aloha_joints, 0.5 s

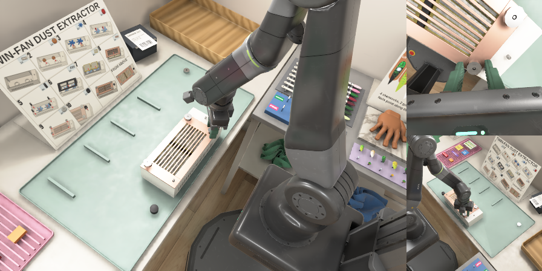R joints 10 34 117 1 29 -49, 373 -118 93, 0 0 -100, 63 -78 0, 35. Torso joints 470. Base. Camera 205 380 790, 21 -54 -82, -85 -51 12
[0.168, 0.586, 2.047, 0.009, 0.507, -0.855, 0.31, 0.470, 0.000, 0.000, 0.000]

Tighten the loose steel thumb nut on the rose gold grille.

[0.166, 0.587, 2.048, 0.004, 0.506, -1.941, 0.31, 0.470, 0.000, 0.000, 0.000]
